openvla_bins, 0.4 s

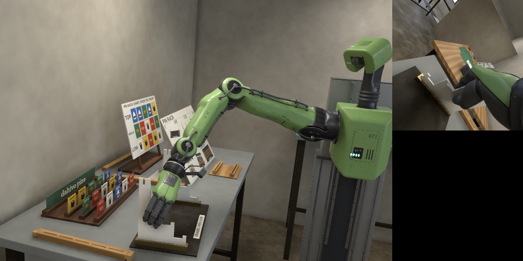R -113 252 947, -44 89 10, -2 10 -99, 0, tips 16 41 123, 22 56 126, 4 56 125, -12 58 122. Base. Camera 552, 7 -97 -23

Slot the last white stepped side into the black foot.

128 128 128 128 128 128 63 129 108 130 128 138 129 128 137 128 128 135 128 128 128 128
